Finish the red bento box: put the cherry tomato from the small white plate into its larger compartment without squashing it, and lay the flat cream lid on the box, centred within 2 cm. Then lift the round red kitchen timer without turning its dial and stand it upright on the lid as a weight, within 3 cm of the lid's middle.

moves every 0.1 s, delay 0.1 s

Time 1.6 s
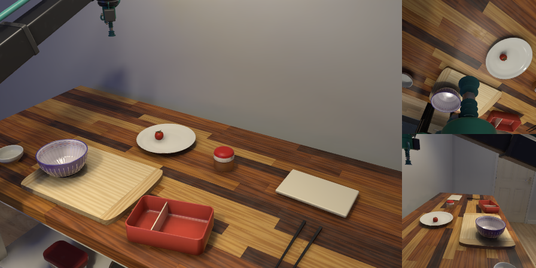C529 R426589571500600500597500524040e416549549

hold
R505506496
R513517490
R522528483
R527534479
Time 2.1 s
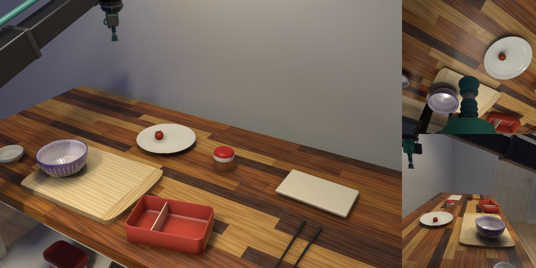C529 R433598566500600500597500524040e420555546

R530538477
R530539476
R531540476
R531539476
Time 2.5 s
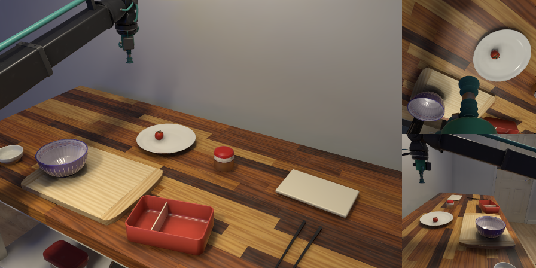C529 R446615556500600500597500524040e431569536

R531541476
R529541477
R526543479
R524546482
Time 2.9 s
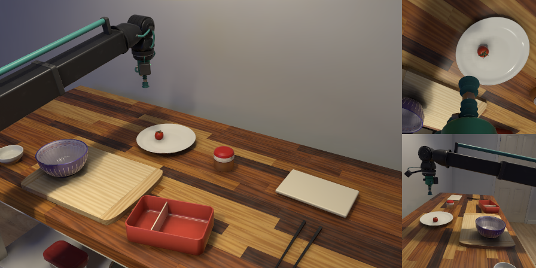C529 R457630547500600500597500524040e442585527

R519549485
R515551489
R509545493
R505538496
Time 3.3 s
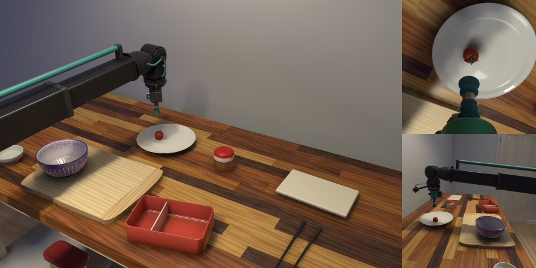C529 R463653542500600500597500524040e448603523

R502524498
R500510500
hold
R500499500
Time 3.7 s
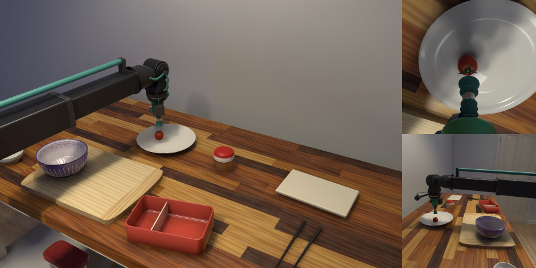C529 R464657542500600500597500524040e448609522

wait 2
R499509501500500500460
R498518502
R499519502
R499514501
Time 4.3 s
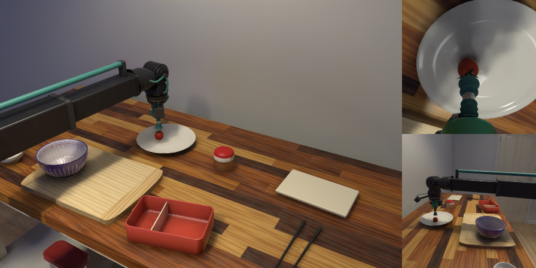C529 R463662542500600500597500524040e448614523

hold
R500502500
hold
R500498500
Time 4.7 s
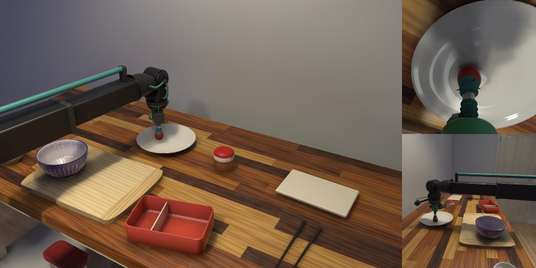C529 R463664542500600500597500524000e448616523

R500490500
R500479499
R501468494
R502461488
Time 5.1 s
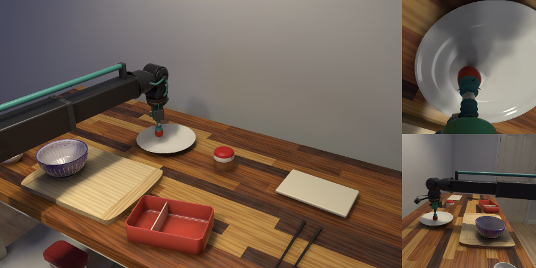C529 R463659542500600500597500524000e448609522

R503462483
R503469482
R501482488
hold
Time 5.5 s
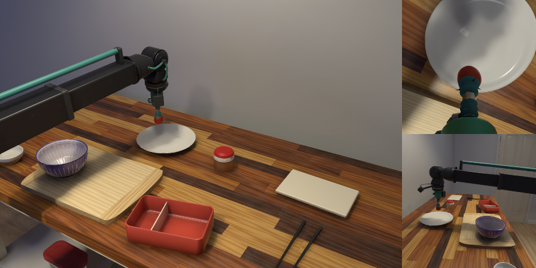C529 R464644535500600500597500524000e448597516

R500499500
hold
hold
hold
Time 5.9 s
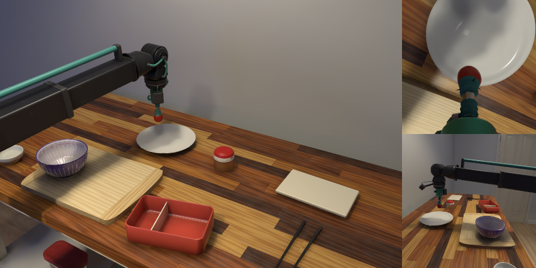C529 R464643535500600500597500524000e448597516

R503500487
R506500472
R509499459
R511499452
R511499449
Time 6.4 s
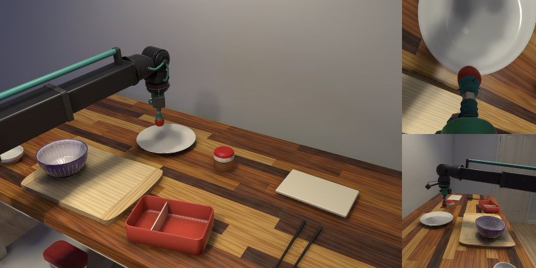C529 R468643519500600500597500524000e451597501

R511498448
R511498448
R512499449
R512499449
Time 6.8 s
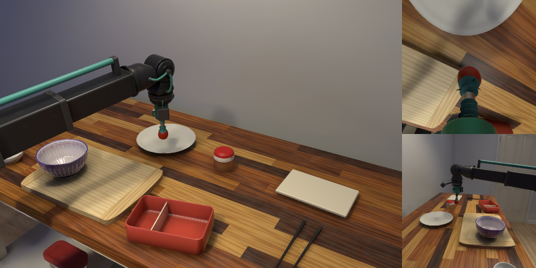C529 R472643500500600500597500524000e454596481

R512499448
R511499448
R511499448
R511499449
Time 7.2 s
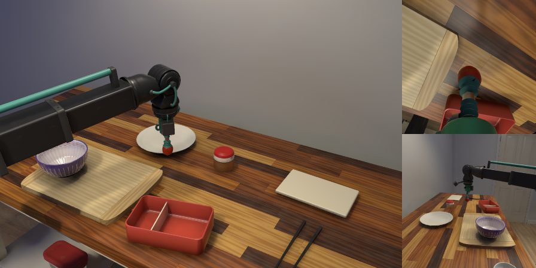C529 R477642478500600500597500524000e457596460

R512499450
R512499449
R512499448
R511499448
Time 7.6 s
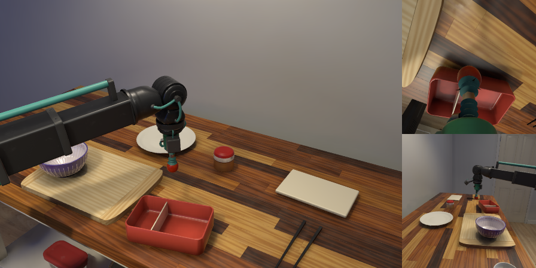C529 R482642453500600500597500524000e461596441

R511501449
R511505450
R510510456
R507517470
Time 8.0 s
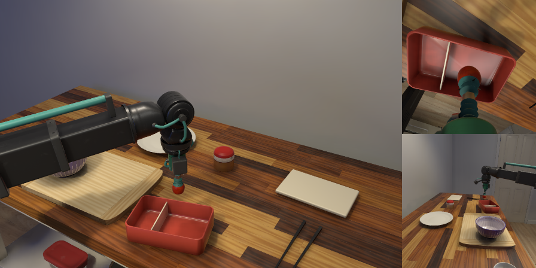C529 R486643434500600500597500524000e464598423

R504522483
R501515494
hold
hold
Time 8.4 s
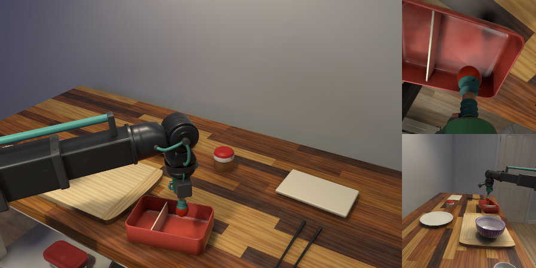C529 R488650428500600500597500524000e464603419

hold
R501508502
R501517502
R501525502
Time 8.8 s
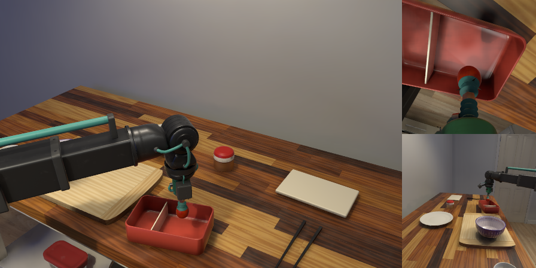C529 R488653428500600500597500524000e465606419

R501527502
R500525501
R500519500
R500512500
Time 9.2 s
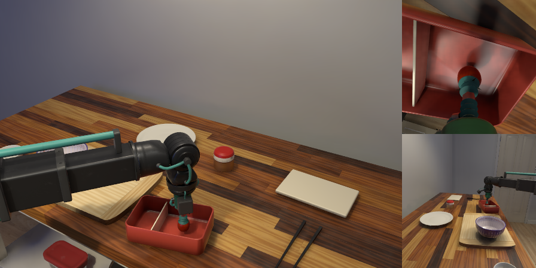C529 R488664428500600500597500524000e465615420

R500507500
hold
R500501500500500500530
hold
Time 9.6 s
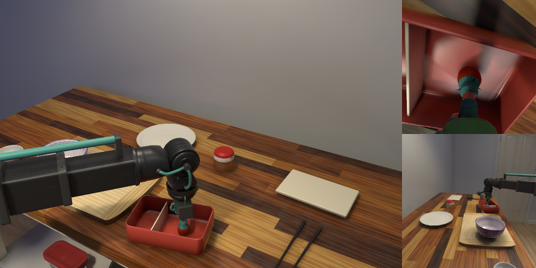C529 R488665429500600500597500524000e465616420

hold
hold
hold
hold
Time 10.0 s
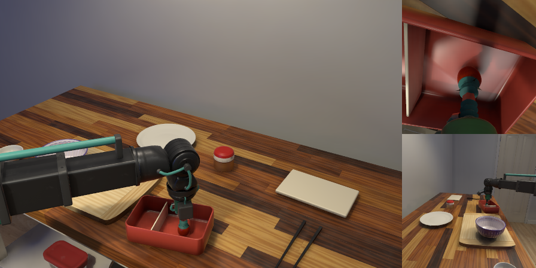C529 R488665429500600500597500524040e465616420

hold
hold
R500484500
R501468501
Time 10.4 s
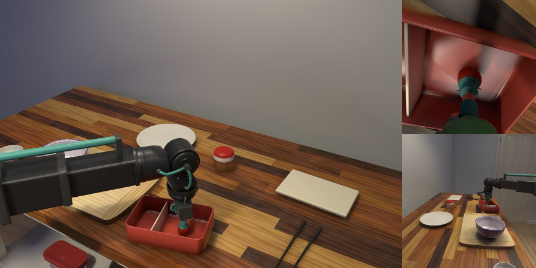C529 R488661429500600500597500524040e465614420

R510459504
R521458509
R536471515
R547486520
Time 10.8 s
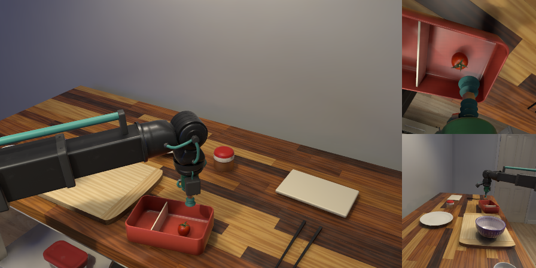C529 R499647433500600500597500524040e473601423

R552496523
R553499524
R552500523
R553500523
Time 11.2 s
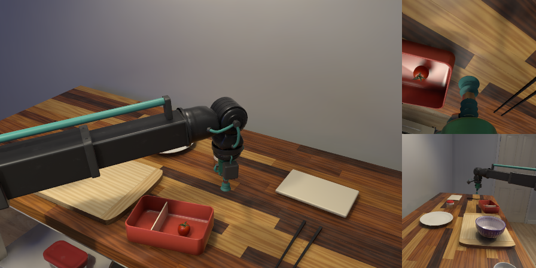C529 R522646443500600500597500524040e496599433

R553500522
R552500522
R551500522
R553500523
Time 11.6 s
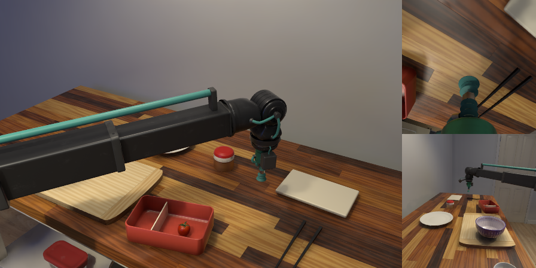C529 R542646451500600500597500524040e518599443

R553500523
R553500523
R553501523
R550505522
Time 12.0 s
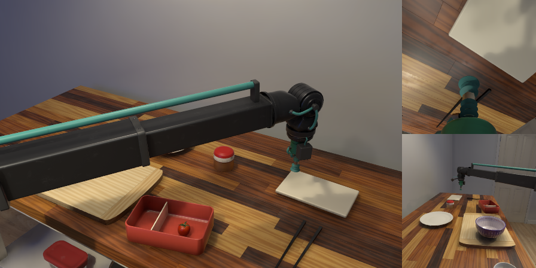C529 R564646461500600500597500524040e541599452

R543518519
R532532514
R518537508
R507533503
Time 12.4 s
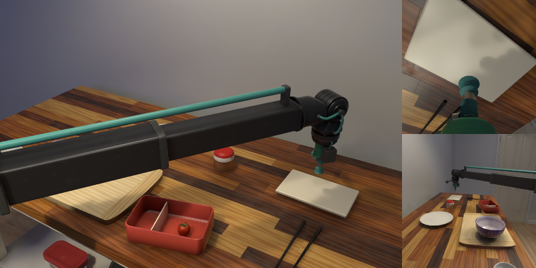C529 R579658467500600500597500524040e555609458

R500518500
hold
hold
hold
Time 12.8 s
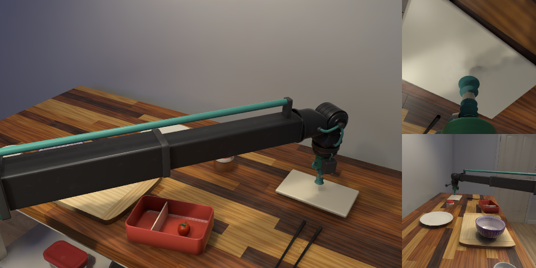C529 R579662467500600500597500524040e555614458

R500500500
R500501500500500500460
R499508499
R499515498
R499516498
